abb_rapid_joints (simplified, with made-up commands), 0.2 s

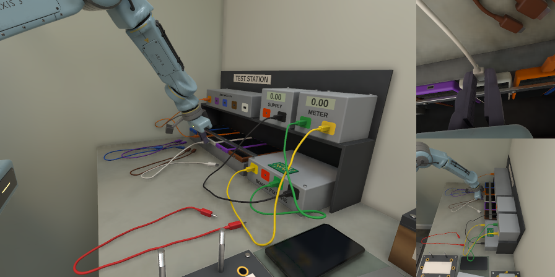R joints -17 55 7 82 -45 28 47, 697 223 58, 41 -1 -91, 1 100 0, 11. Torso joints 575. Base. Camera 380 -433 275, 44 85 -28, 89 -45 2
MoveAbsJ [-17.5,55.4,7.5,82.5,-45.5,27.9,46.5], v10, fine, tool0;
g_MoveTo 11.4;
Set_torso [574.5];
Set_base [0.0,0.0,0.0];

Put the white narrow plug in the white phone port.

MoveAbsJ [-16.9,56.1,8.0,80.9,-45.4,28.7,45.3], v40, fine, tool0;
g_MoveTo 0.0;
Set_base [0.0,-0.2,0.0];
